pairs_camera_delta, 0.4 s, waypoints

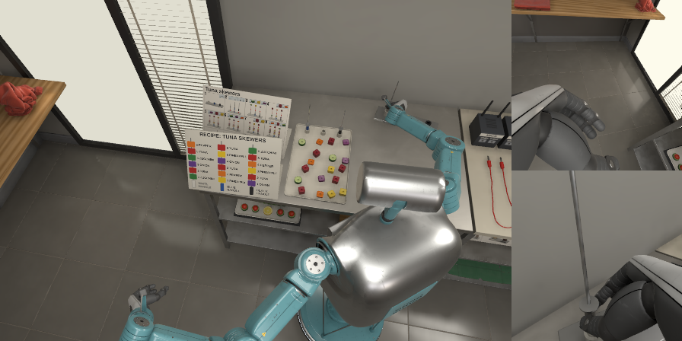R 660 -320 1733, -21 -17 96, 93 -33 14, 2, tips 15 36 124, 16 60 125, 7 45 63. L -300 365 1082, 45 -19 87, 87 -13 -48, 36, tips 15 -21 125, 21 -72 126, 4 -72 125. Base. Camera 1433, -6 -52 -85

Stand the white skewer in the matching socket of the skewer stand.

R: position x=+1 y=+5 z=+8 rotation rx=-0.1 ry=+0.1 rz=+0.2 grip=-2 thumb thumb_x=+1 thumb_y=+10 thumb_z=-3 index index_x=+1 index_y=-8 index_z=-3 middle middle_x=+0 middle_y=+0 middle_z=+0 | L: position x=+0 y=+1 z=+0 thumb thumb_x=+0 thumb_y=+0 thumb_z=+0 index index_x=+0 index_y=-1 index_z=+0 middle middle_x=+1 middle_y=+0 middle_z=+0 | base forward=+0 left=+0 turn_left=+0.0
